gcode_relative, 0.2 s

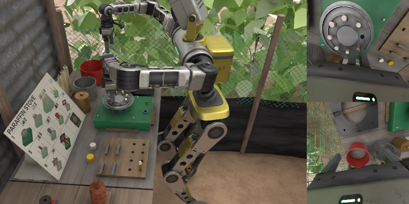R 423 -363 236, 0 0 -100, 19 98 0, 110. L 419 -3 130, 0 -1 -100, 0 100 -1, 10. Base. Camera 363 1114 947, -10 -79 -60, -99 13 0

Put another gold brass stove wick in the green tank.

T2 G91 G1 X-0.1 Y-0.1 Z-11.1 A0.0 B0.0 C0.0 S7.4
